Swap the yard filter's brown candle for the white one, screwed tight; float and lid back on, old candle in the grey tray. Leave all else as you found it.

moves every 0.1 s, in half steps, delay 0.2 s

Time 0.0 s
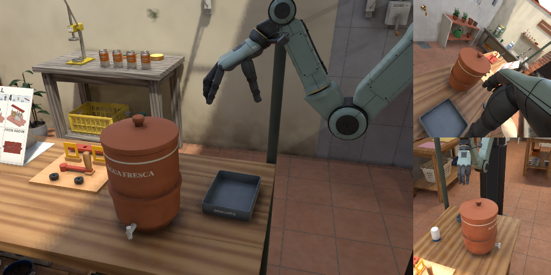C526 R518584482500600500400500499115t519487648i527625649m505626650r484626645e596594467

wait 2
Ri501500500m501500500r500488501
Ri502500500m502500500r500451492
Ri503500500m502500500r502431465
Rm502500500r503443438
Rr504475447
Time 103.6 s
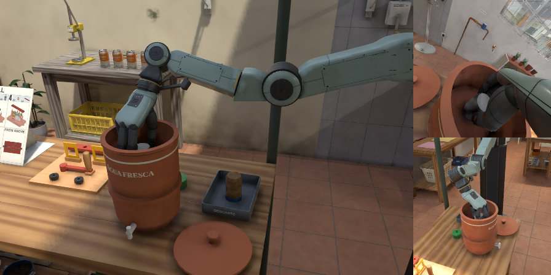C526 R454613458500600500442500419043t520524649i531587650m508587649r487549571e550572468

R498500498500560500500t501515498i499493499m500494499
R498500498500566500500t501516497i499492498m499493498r500501498
R500500498500572500500t502521496i499490498m499491498r500502499
R500500498500576500500t502522495
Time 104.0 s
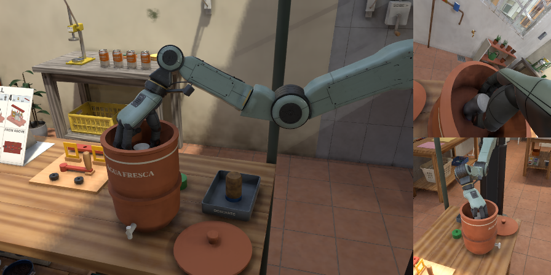C526 R454613458500600500413500451044t519523649i531587650m508587649r487550568e556587463

R500500498502578500500t502523495i499490498
R500500498502580500500
R498500498502580500500
R498500498502580500500
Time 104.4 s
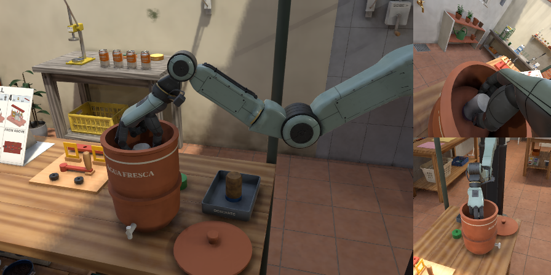C526 R454613457500600499400500508044t519524649i531587650m508587649r487552567e560595454

R500500498502580500500
R500500498500580500500
R498500498500580500500
R498500498502578498500t503521496m500490497
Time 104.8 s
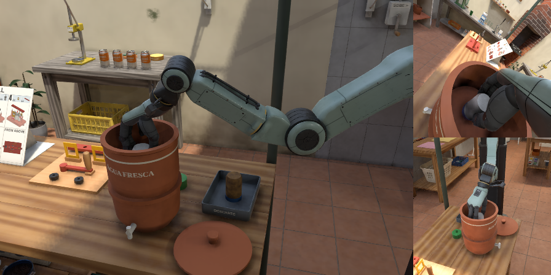C526 R454613457500600499423500564044t518524648i531587650m508587650r487552567e558592445

R500500498502570498500
R500500498502562500500
R498498498500552500500
R498498498500540500500t502516497i499492499m500493498
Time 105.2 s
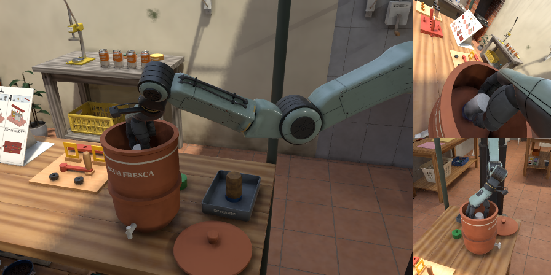C526 R454613458500600500466500594044t519524649i531587650m508587649r487552567e551579438

R500500498502528500500t501505499i500497499m500497499
R500498498500516500500t500499500i500501500m500501500
hold
R500500500500494500500t500499500
